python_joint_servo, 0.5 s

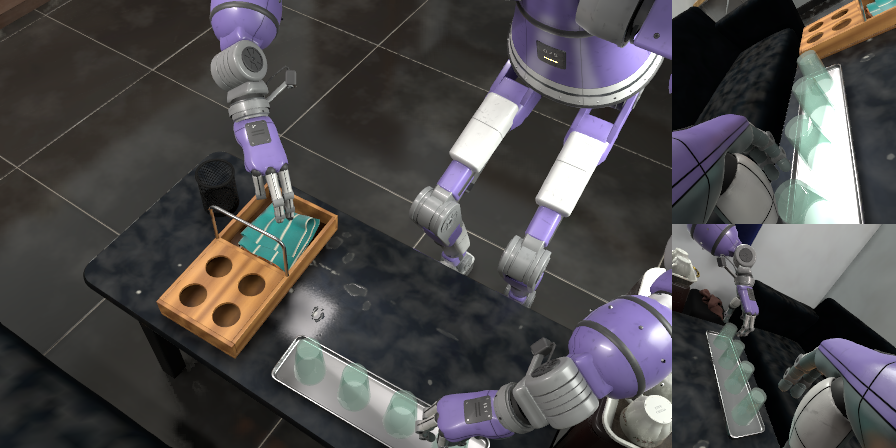R joints 89 81 -77 112 117 -25 -54, 478 -241 685, 15 21 -97, 55 79 26, 72, tips 15 4 125, 23 90 126, 6 92 126, -10 40 66. L joints 67 35 -38 75 70 -55 -44, 572 183 530, 0 0 -100, -57 82 0, 57, tips 15 -11 125, 24 -83 125, 6 -83 125, -10 -41 66. Torso joints 231. Base. Camera 958 252 1485, -49 -38 -79, -61 79 0
right.servo_j([1.558, 1.416, -1.342, 1.960, 2.049, -0.441, -0.945])
right.gripper.move(0.072)
right.move_thumb(0.015, 0.004, 0.125)
right.move_index(0.023, 0.090, 0.126)
right.move_middle(0.006, 0.092, 0.126)
right.move_ring(-0.010, 0.040, 0.066)
left.servo_j([1.176, 0.612, -0.671, 1.312, 1.215, -0.952, -0.773])
left.gripper.move(0.057)
left.move_thumb(0.015, -0.011, 0.125)
left.move_index(0.024, -0.083, 0.125)
left.move_middle(0.006, -0.083, 0.125)
left.move_ring(-0.010, -0.041, 0.066)
torso.move(0.231)
base.move(0.000, 0.000, 0.000)

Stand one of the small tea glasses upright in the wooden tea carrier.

right.servo_j([1.558, 1.416, -1.342, 1.960, 2.050, -0.441, -0.945])
right.gripper.move(0.062)
right.move_thumb(0.015, 0.008, 0.125)
right.move_index(0.024, 0.087, 0.125)
right.move_middle(0.006, 0.087, 0.125)
right.move_ring(-0.009, 0.040, 0.066)
left.servo_j([1.169, 0.588, -0.673, 1.255, 1.221, -0.923, -0.822])
left.move_thumb(0.015, -0.011, 0.124)
left.move_middle(0.006, -0.082, 0.125)
